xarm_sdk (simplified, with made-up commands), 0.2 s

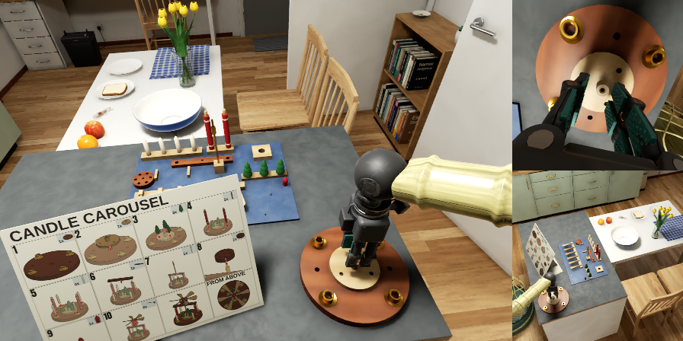R 526 -439 87, 0 0 -100, -100 9 0, 35. Base. Camera 158 -214 698, 73 -3 -69, -8 -100 -4
arm.set_servo_cartesian([526.2, -438.8, 87.5, 179.7, -0.1, -94.9])
arm.set_gripper_position(267)
base.move(0.0, 0.0, 0.0)

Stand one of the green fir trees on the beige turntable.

arm.set_servo_cartesian([565.2, -424.4, 108.0, 179.7, 0.0, -94.4])
base.move(-0.1, 0.0, 0.0)
